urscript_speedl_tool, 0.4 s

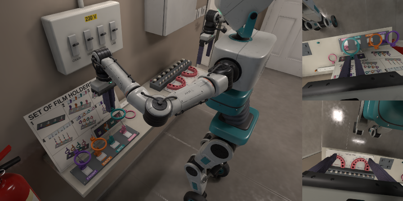R 347 573 1148, 0 100 0, -59 0 -81, 128. L -178 594 675, 0 100 1, -61 1 -79, 15. Base. Camera 795, 1 63 78, 100 -2 0

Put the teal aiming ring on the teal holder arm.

speedl(in_tool([0.000, 0.000, 0.000, 0.00, 0.00, 0.00]), a=5) # right
rq_move(0) # right
speedl(in_tool([0.002, 0.091, 0.073, 0.00, 0.01, 0.03]), a=5) # left
rq_move(255) # left
set_base([0.000, 0.000, 0.000])
